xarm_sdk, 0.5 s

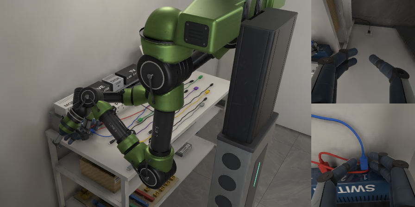R 625 -3 813, 10 0 -100, 1 100 0, 25, tips 0 -21 145, 12 21 147, -12 20 147. L 493 276 971, 43 -1 -90, 1 100 0, 24, tips 0 21 145, 12 -20 147, -12 -20 147. Base. Camera -354 920 1764, 48 -71 -51, -82 -57 3
right.set_servo_cartesian([624.5, -2.7, 812.6, 179.8, 5.5, 179.5])
right.set_gripper_position(167)
right.move_thumb(0.0, -21.5, 145.3)
right.move_index(11.5, 20.5, 147.0)
right.move_middle(-11.5, 20.4, 146.7)
left.set_servo_cartesian([492.6, 276.1, 971.1, -179.8, 25.4, 179.6])
left.set_gripper_position(161)
left.move_thumb(0.0, 21.2, 145.3)
left.move_index(11.5, -19.8, 146.8)
left.move_middle(-11.5, -19.8, 146.8)
base.move(0.0, 0.0, 0.0)

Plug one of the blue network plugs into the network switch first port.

right.set_servo_cartesian([623.7, -2.8, 812.9, 180.1, 5.3, 178.8])
right.set_gripper_position(90)
right.move_thumb(0.0, -16.5, 145.3)
right.move_index(11.5, 14.1, 147.0)
right.move_middle(-11.5, 15.0, 146.7)
left.set_servo_cartesian([492.7, 275.8, 971.1, -179.8, 25.4, 179.5])
left.set_gripper_position(162)
left.move_thumb(0.0, 20.8, 145.3)
left.move_index(11.5, -20.1, 146.9)
left.move_middle(-11.5, -20.1, 146.9)
base.move(0.1, 0.0, 0.0)
